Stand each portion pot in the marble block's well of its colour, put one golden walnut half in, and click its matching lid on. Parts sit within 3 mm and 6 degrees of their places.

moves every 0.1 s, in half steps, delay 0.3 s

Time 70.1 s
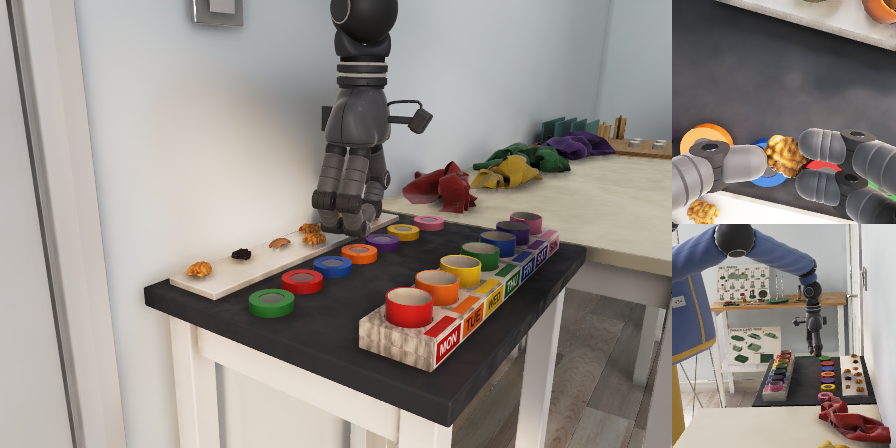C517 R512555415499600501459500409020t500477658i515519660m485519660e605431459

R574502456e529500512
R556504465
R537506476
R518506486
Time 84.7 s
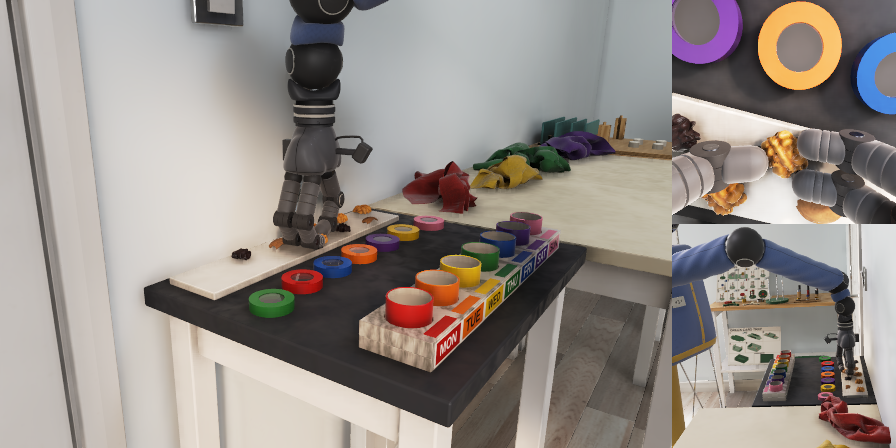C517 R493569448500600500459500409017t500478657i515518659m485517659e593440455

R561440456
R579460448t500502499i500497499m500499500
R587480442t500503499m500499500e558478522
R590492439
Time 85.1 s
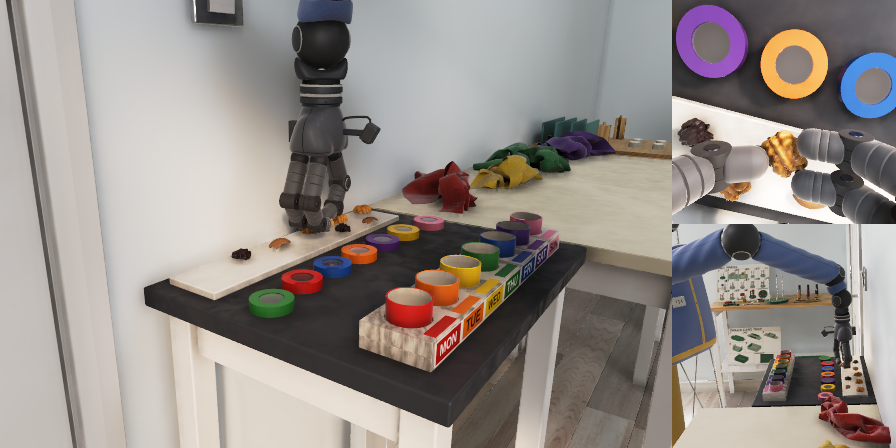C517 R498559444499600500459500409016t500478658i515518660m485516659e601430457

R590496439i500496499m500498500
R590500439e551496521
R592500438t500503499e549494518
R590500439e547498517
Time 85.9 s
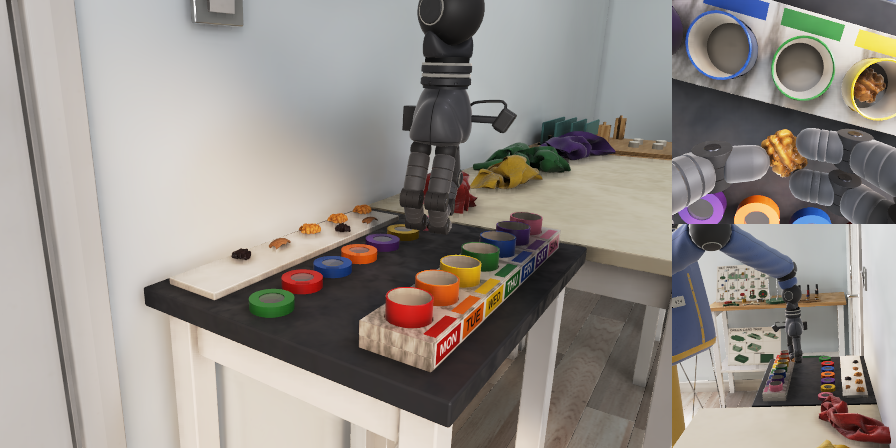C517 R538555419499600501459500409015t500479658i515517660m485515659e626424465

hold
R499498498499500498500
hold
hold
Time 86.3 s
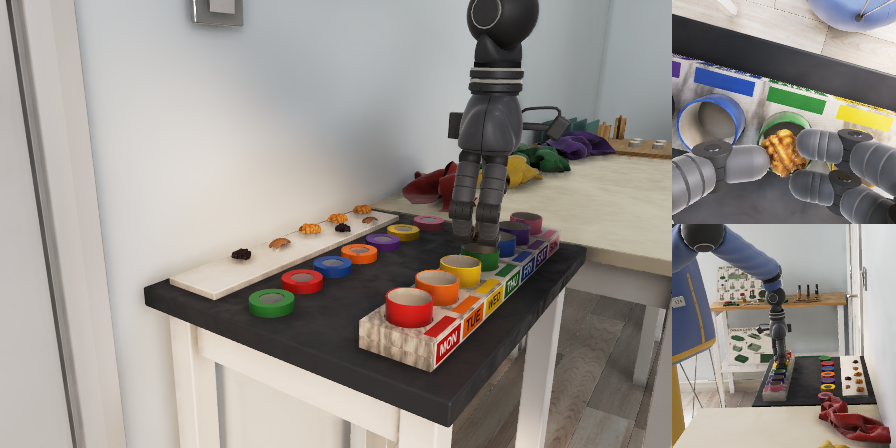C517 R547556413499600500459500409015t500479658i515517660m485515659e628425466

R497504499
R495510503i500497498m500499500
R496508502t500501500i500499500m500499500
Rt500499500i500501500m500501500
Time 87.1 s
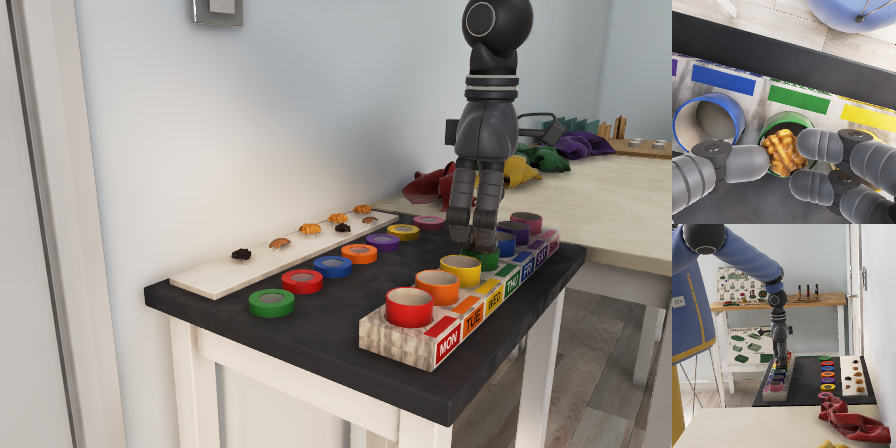C517 R546558414500600500459500409016t500478659i515518661m485515659e628426467

Rt500494500
Rm500508500
hold
hold
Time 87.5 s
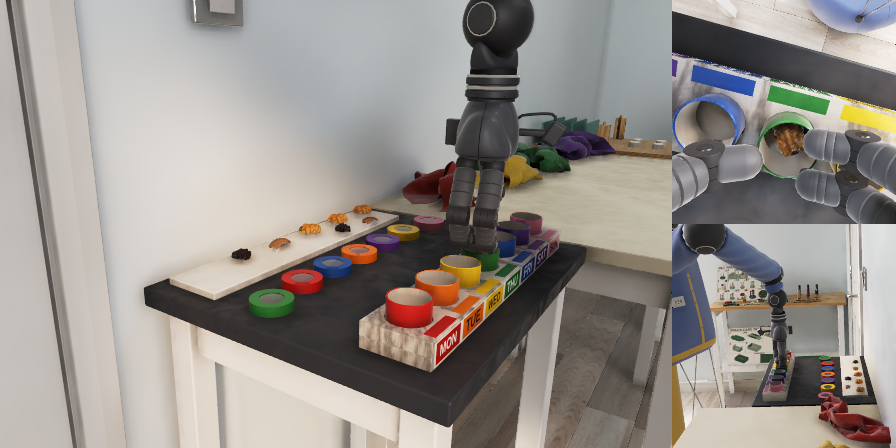C517 R546558414500600500459500409031t500471659i515526661m485524660e628426467

Rm500501500
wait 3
R489494505t500496500i500504499m500504500
R475488517501498502500
R456490536502494504500t500497500e491498496
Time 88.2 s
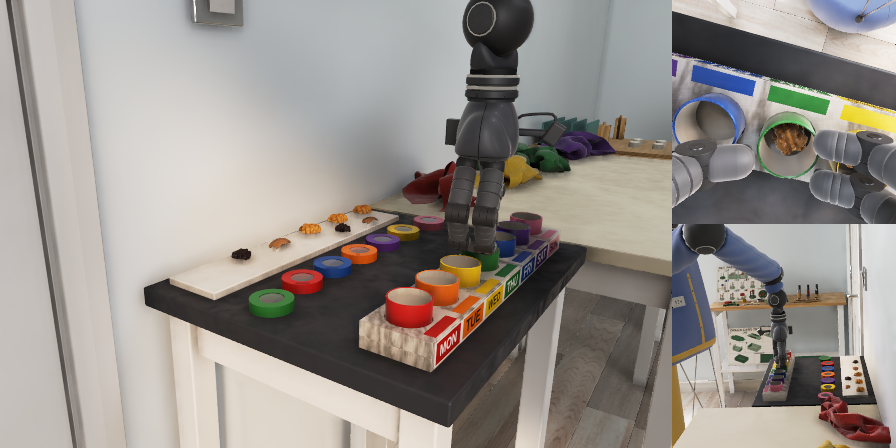C517 R546558414500600500459500409038t500469659i515529661m485529660e628426467

R437496552502492504500e482502496
R425498560502490504500e478508496
R424498563503490505500e475510495
R421498565503490505500e472510494
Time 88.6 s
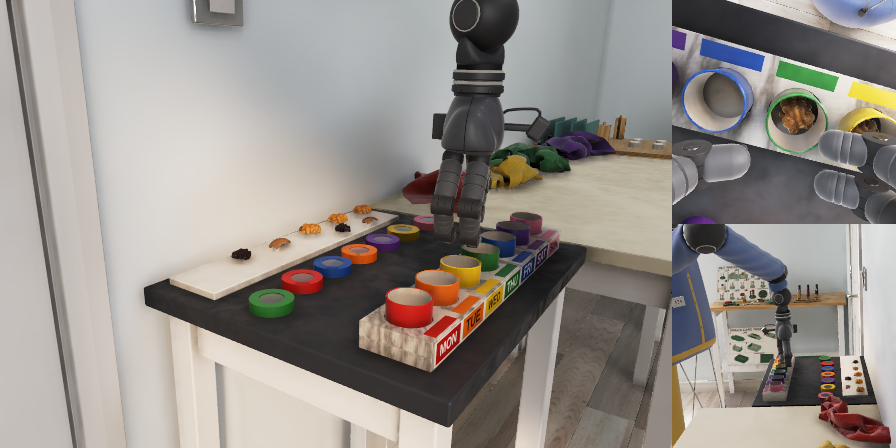C517 R539557420499600500461500408045t500465659i515533660m485533660e625426466

R421496565503490505500e470512493
R423498564504490507500e467514492
R421498565504490507500e464514491
R423498564504490507500e461516489
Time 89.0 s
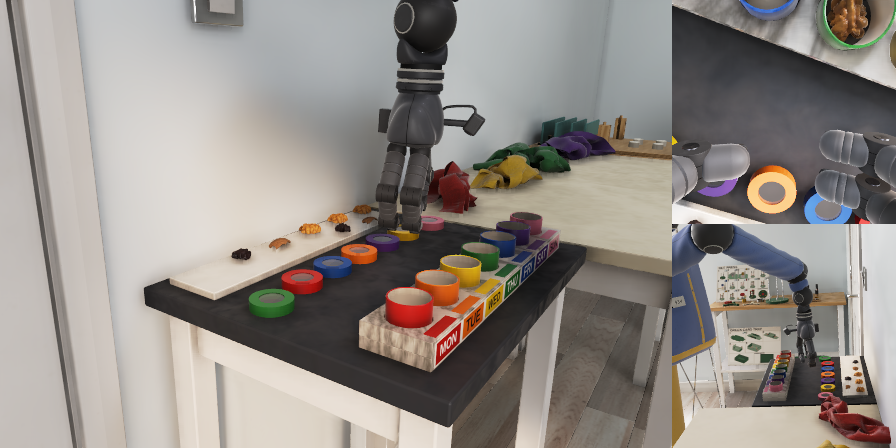C517 R521557435496600500469499405045t500465659i515533660m485533660e618428464

R423498564504490507500e457518486
R424504563504490507500e454520485
R431514555503490505500
R452526538503492505500
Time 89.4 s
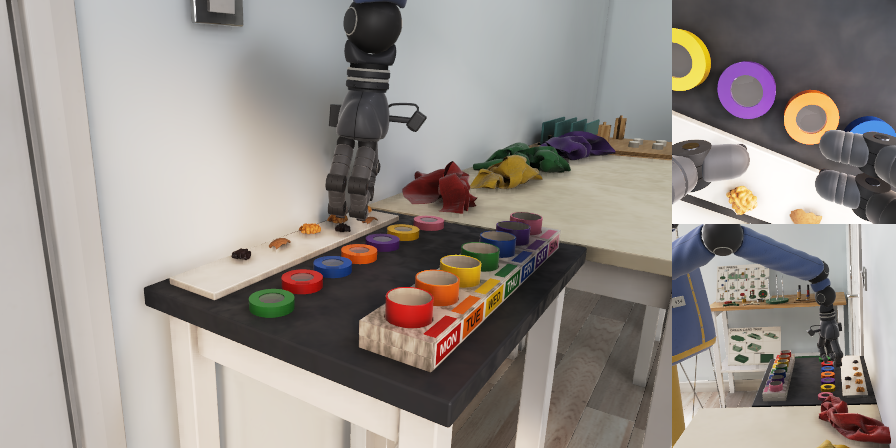C517 R504557450492600501476499403045t500465659i515533660m485533660e609430461

R474532520
R490520507504498503500
hold
hold
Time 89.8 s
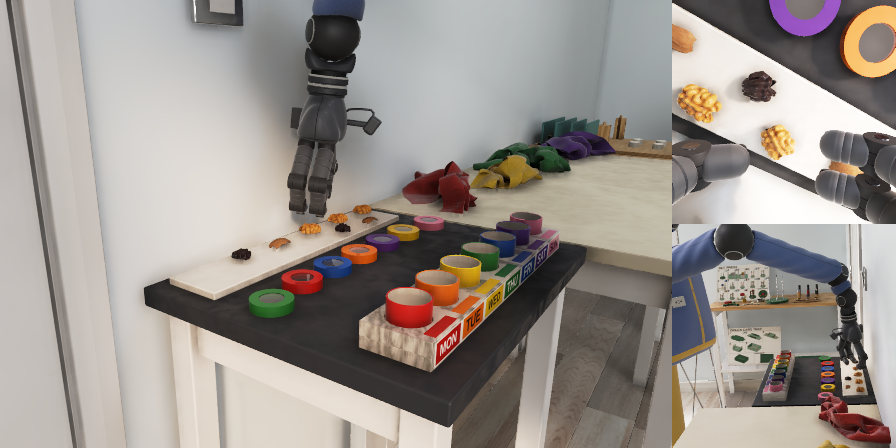C517 R491561461489599501483499401045t500465659i515533660m485533660e602436459

hold
hold
R499500498m500499500
R496504497t500501500i500498500m500498500
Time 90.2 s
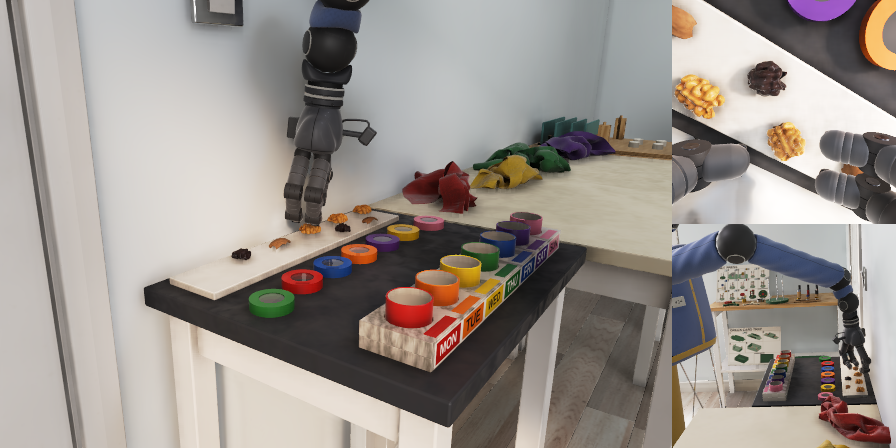C517 R490563461488599502484500401045t500465659i515533660m485533660e602436459

R496508497t500503500i500496500m500496500
R499510498m500497500
R501508497i500500501m500500501
R501508497t500502500i500499500m500499500
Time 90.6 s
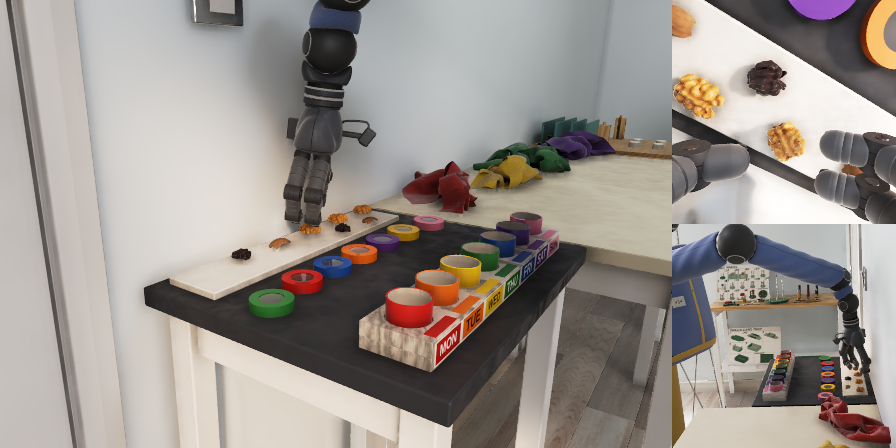C517 R490564461488599502484500401044t500465659i515532660m485532660e601437459

R499508498
R499508498i500499500
R499508498
R501508497
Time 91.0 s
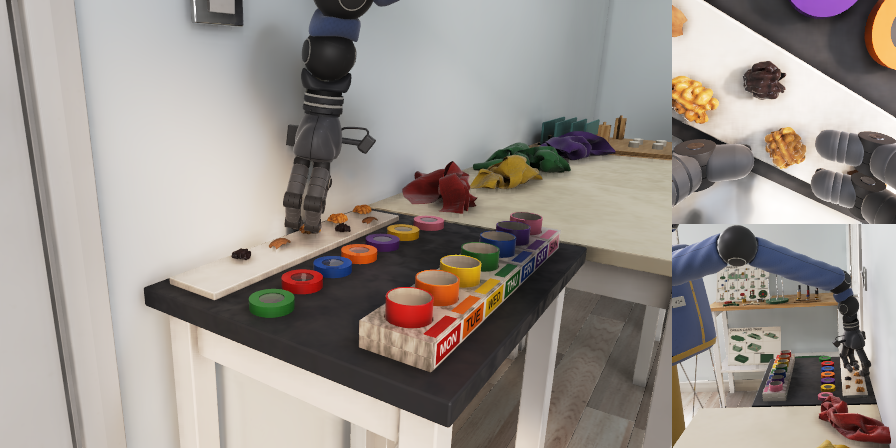C517 R490567461488599502483500401039t500468659i515530660m485530660e601439459

R500508496
R499496498
hold
hold
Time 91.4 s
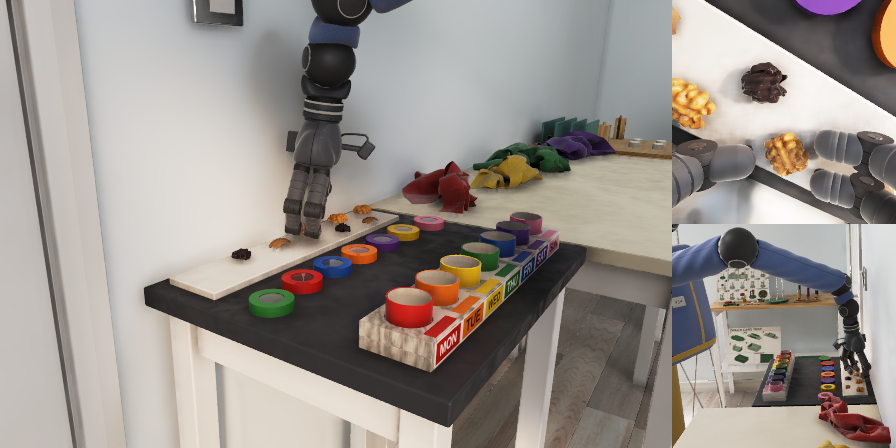C517 R490569461488599502483500401037t500469659i515529659m485529660e600440459

hold
hold
hold
Rt500503500i500497500m500497500
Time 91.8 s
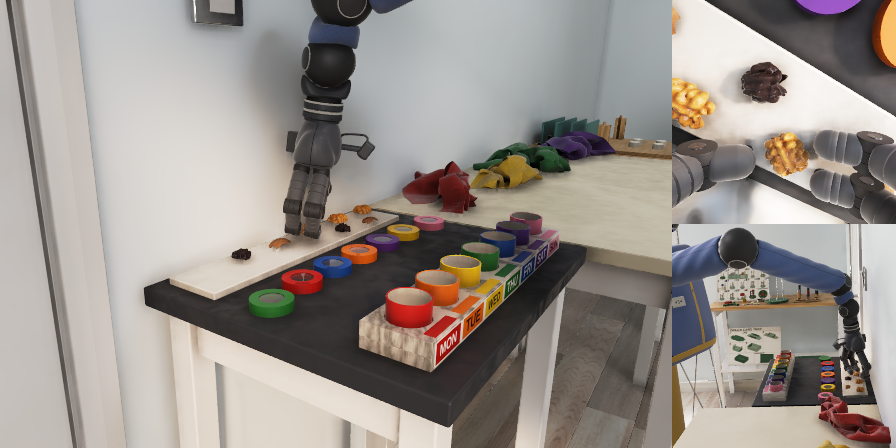C517 R490568461488599502483500401038t500469659i515529660m485529660e600440459

R500498496t500511500i500488500m500488500
Rt500511500i500488500m500488500
Rt500510500i500488500m500488500
Rt500507500i500495500m500495500
Rt500495499i500499499m500499499
Rt500497497i500498498m500498498
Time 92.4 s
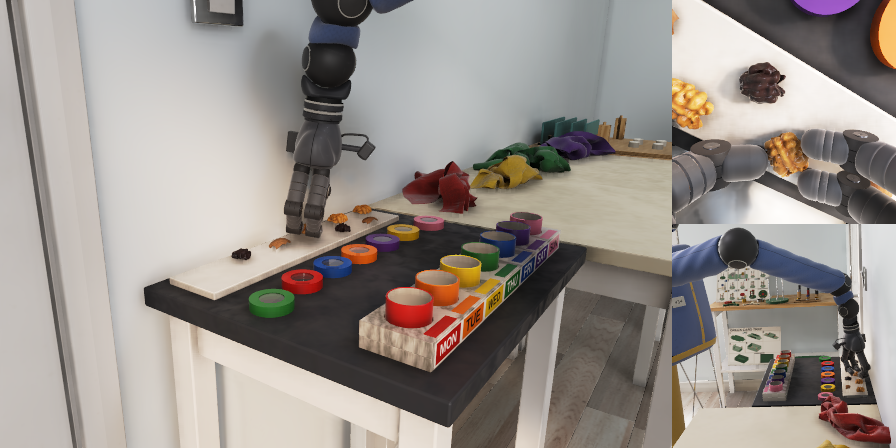C517 R490569461488599502483500401017t500479659i515519661m485518660e600440459

Rt500498497i500497498
R499498498t500503499i500496499m500496499
Ri500496499
hold
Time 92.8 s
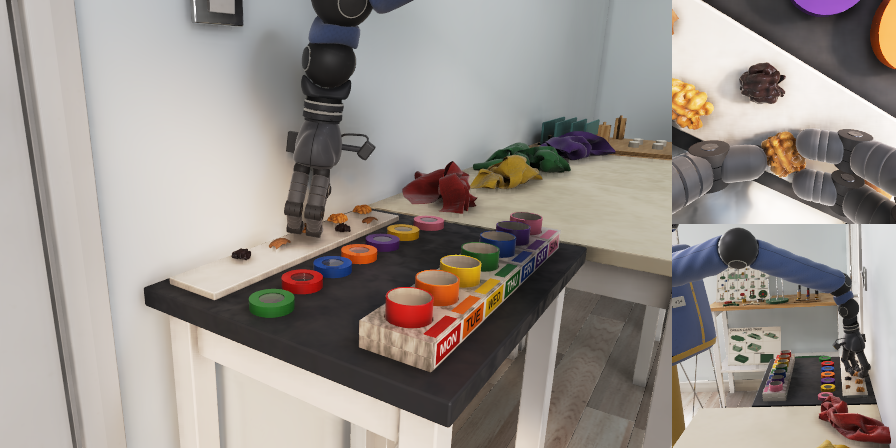C517 R490569461488599502483500401018t500476658i515517660m485517659e600440459

hold
R504472495t500504499m500497499
R515448490
R539438476499500498500
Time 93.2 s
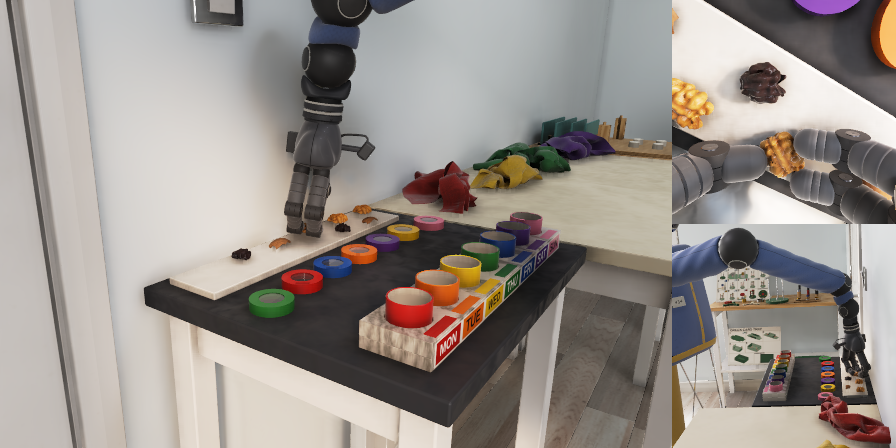C517 R490569461488599502483500401016t500477658i515516660m485515660e600440459

R562444464498500496500i500496499
R578460456500500496500e556464514
R588478448500500496500t500503498e556470514
R592492447497500495500e558482518
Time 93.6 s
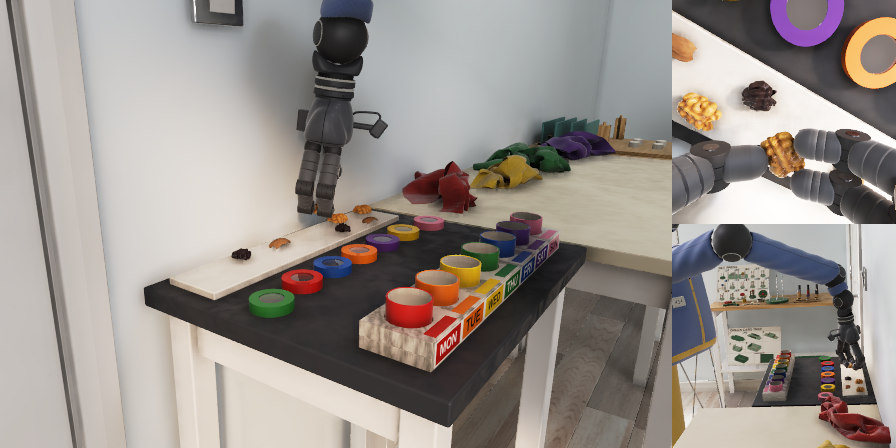C517 R498557457489599502483500401015t500477659i515516660m485515660e609432461

R592498447497500495500
R592500447
R594498446497500495500e557492516
R594498446e553490511
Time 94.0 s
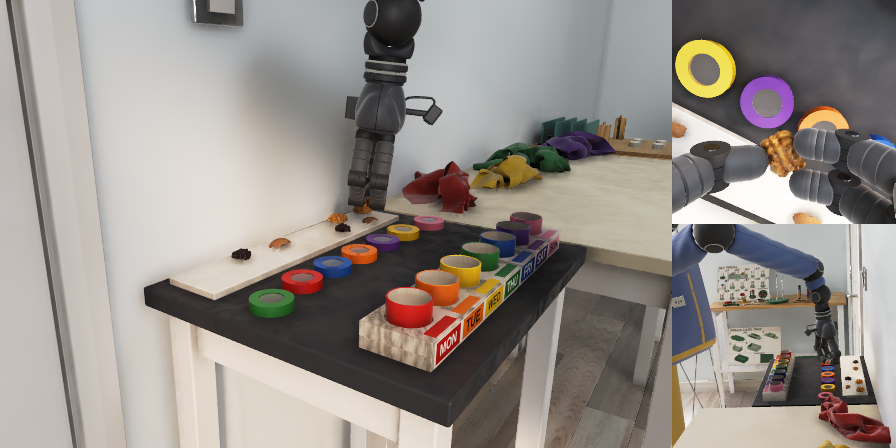C517 R518554446491600502483501401015t500478658i515516661m485515660e623426465

R592498447499498494500
R590500448
R585500450498500496500
R568504461498500496500e537500506
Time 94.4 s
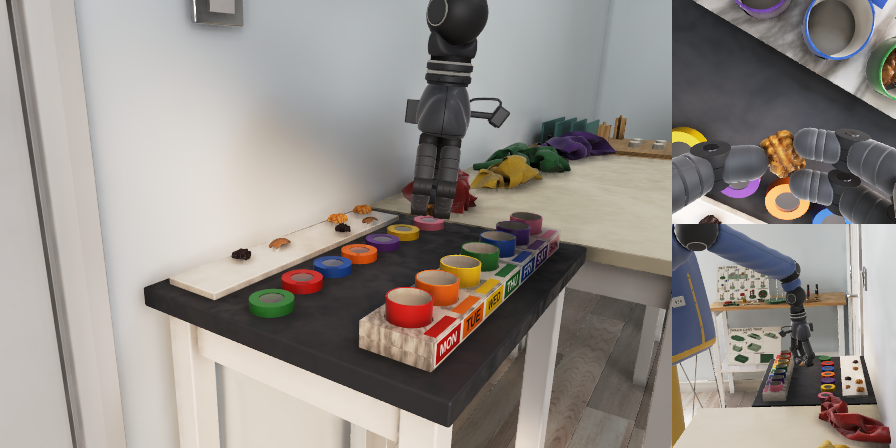C517 R539554434493600502484501401015t500478658i515516661m485515660e636423468

R545506473498500496500
R521504485
Rm500499500
hold
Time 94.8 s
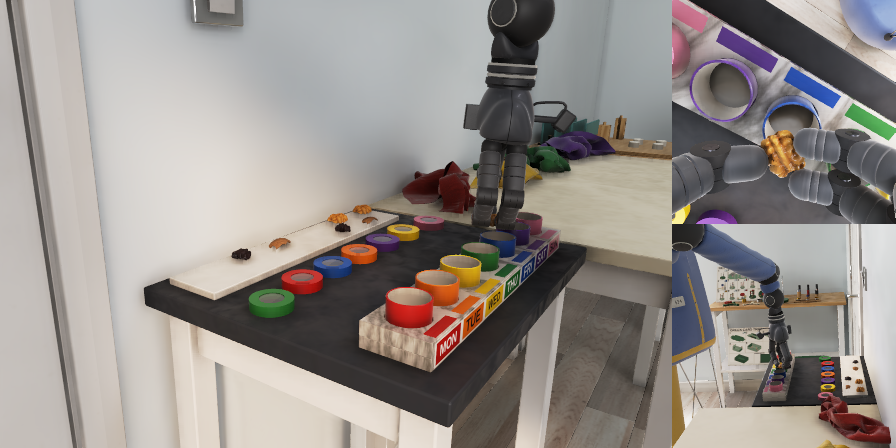C517 R554555426495600501484500401015t500478658i515516661m485515660e645423469

R499498498499500498500
hold
R498500496i500496497
R497506499
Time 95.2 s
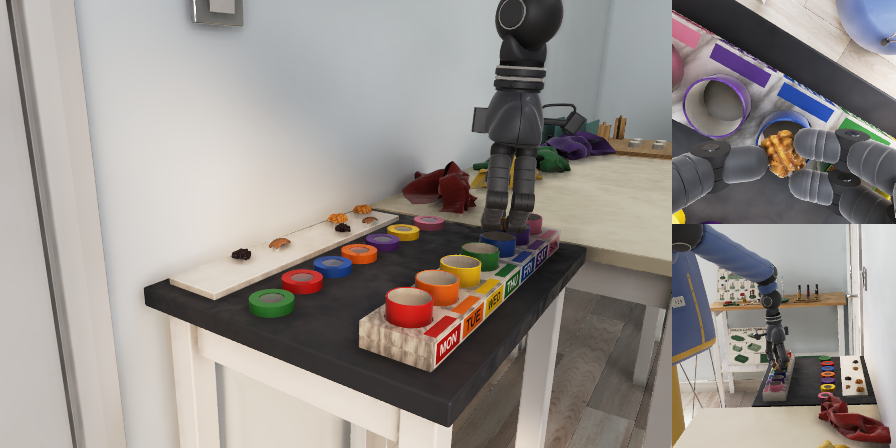C517 R555556426496600501484500401015t500478658i515516661m485515660e645423470

R496512500t500502499i500497498
R497510499t500501500i500499500
Rt500499500i500501500m500501500
Rt500498500i500502500m500502500
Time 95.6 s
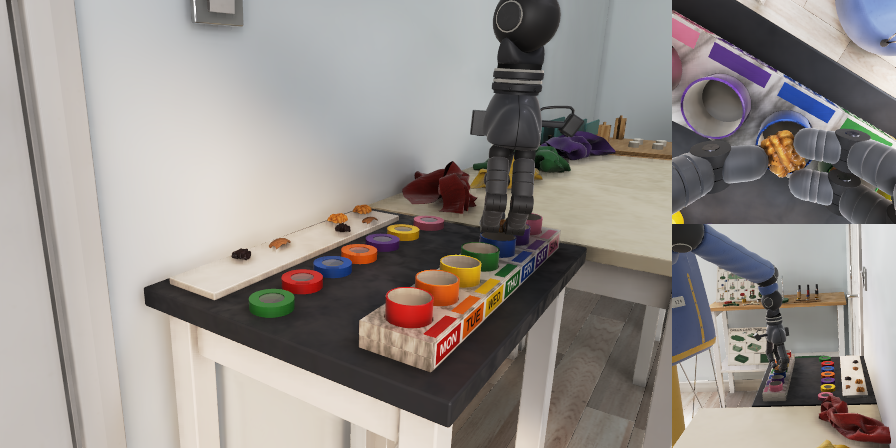C517 R555557426496600500484500401015t500478658i515516661m485515660e644424470

Rt500496500i500504500m500504500
Rt500495500i500505500m500505500
Rt500490501i500512499m500513500
Rt500495500
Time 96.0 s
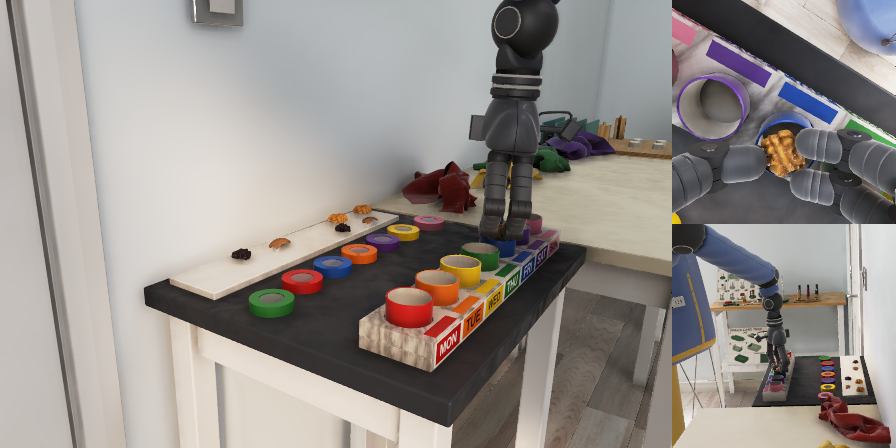C517 R555558426496600500484500401019t500476658i515518661m485516660e644425470

hold
hold
hold
hold
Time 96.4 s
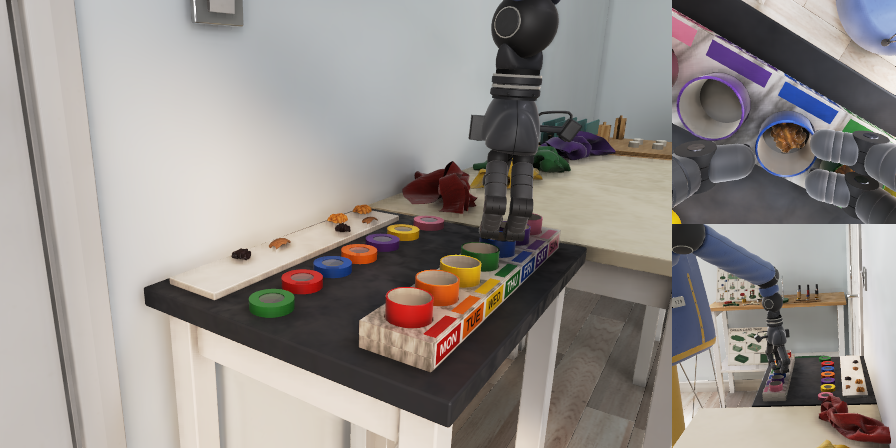C517 R555558426496600500484500401037t500468659i515529660m485528660e644425470

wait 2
R487488509501506502500t500496500i500504500m500504500
R471480526503510501500
R451484545503518501500e482498496
R435494558501524502500e471506497
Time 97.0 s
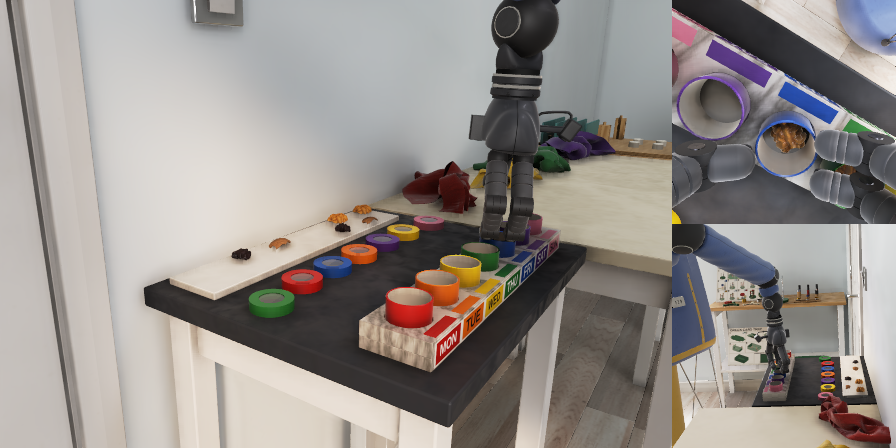C517 R553557427495600501482500402040t500468658i515531660m485530660e644425470

R427498564501526502500e466514499
R426498567502526504500e463518498
R428498566504526503500e458520497
R428496566504526503500e455520496
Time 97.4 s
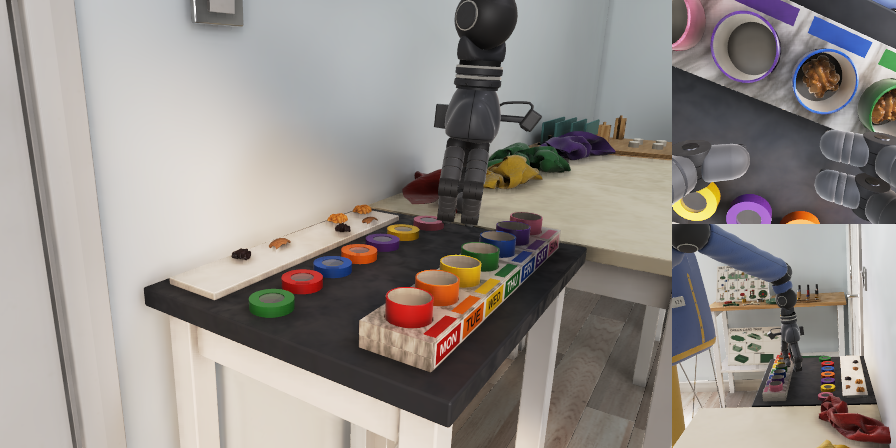C517 R540556440495600502466500406046t500465658i515534660m485533660e638425469

R424496568504528503500e452520493
R426498567504528503500e451520491
R426500567504526503500e448524491
R428500566505526504500e445526490
